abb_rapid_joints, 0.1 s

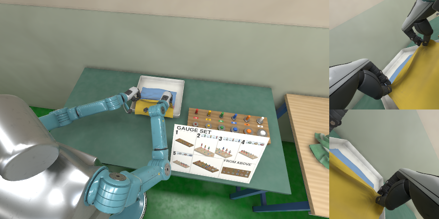R joints 33 18 -23 93 -3 -60 24, 632 -228 930, 37 -13 -92, 93 4 37, 0, tips 16 31 124, 21 46 124, 5 46 125. L joints 51 6 -61 83 -4 -63 59, 598 -36 930, 36 -11 -93, -92 15 -37, 0, tips 16 -34 124, 22 -47 125, 4 -46 124. Torso joints 341. Base. Camera 55 -422 1834, 48 19 -86, 34 -94 -2
T_ROB_R: MoveAbsJ [33.2,17.9,-23.2,93.4,-2.7,-59.9,24.0], vmax, fine, tool0;
T_ROB_R: g_MoveTo 0.2;
T_ROB_R: Set_thumb [15.7,30.6,124.2];
T_ROB_R: Set_index [21.4,46.1,124.2];
T_ROB_R: Set_middle [4.7,45.6,125.3];
T_ROB_L: MoveAbsJ [51.2,6.2,-61.1,83.3,-3.6,-62.6,58.9], vmax, fine, tool0;
T_ROB_L: g_MoveTo 0.0;
T_ROB_L: Set_thumb [15.5,-34.3,123.8];
T_ROB_L: Set_index [21.5,-47.3,124.7];
T_ROB_L: Set_middle [4.4,-46.2,123.8];
Set_torso [340.7];
Set_base [0.0,0.0,0.0];

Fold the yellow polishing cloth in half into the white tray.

T_ROB_R: MoveAbsJ [34.7,16.9,-23.5,89.9,-3.0,-58.0,23.9], vmax, fine, tool0;
T_ROB_R: g_MoveTo 0.0;
T_ROB_R: Set_thumb [15.7,39.8,122.0];
T_ROB_R: Set_index [20.3,40.1,122.0];
T_ROB_R: Set_middle [4.4,43.3,123.6];
T_ROB_L: MoveAbsJ [52.4,5.8,-61.7,80.1,-2.9,-60.3,59.4], vmax, fine, tool0;
T_ROB_L: Set_thumb [16.4,-43.2,121.0];
T_ROB_L: Set_index [20.3,-40.1,121.6];
T_ROB_L: Set_middle [4.4,-45.2,123.2];
Set_base [-0.1,0.0,0.0];
